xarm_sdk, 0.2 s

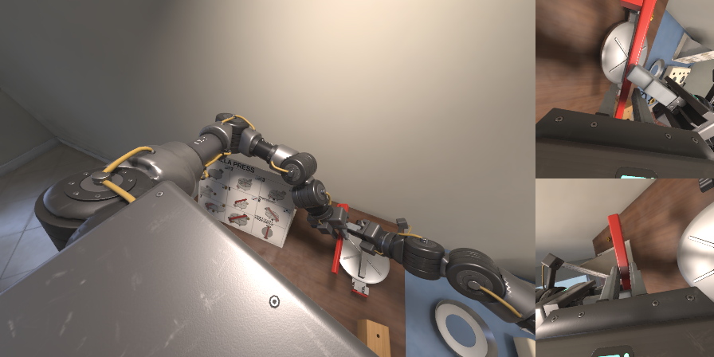R 465 -6 178, 18 78 -60, 17 -63 -76, 18. L 427 -4 178, 16 -62 -77, 20 -74 64, 27. Base. Camera 110 47 749, 49 38 -78, 62 -79 0
right.set_servo_cartesian([464.9, -5.9, 177.9, -128.3, -14.3, -1.9])
right.set_gripper_position(135)
left.set_servo_cartesian([427.0, -4.2, 177.5, 140.0, 0.0, 14.8])
left.set_gripper_position(205)
base.move(0.0, 0.0, 0.0)

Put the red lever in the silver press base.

right.set_servo_cartesian([464.7, -6.2, 178.5, -128.2, -14.3, -2.0])
right.set_gripper_position(3)
left.set_servo_cartesian([424.3, 5.3, 189.2, 140.0, 0.0, 14.7])
base.move(0.1, 0.0, 0.0)
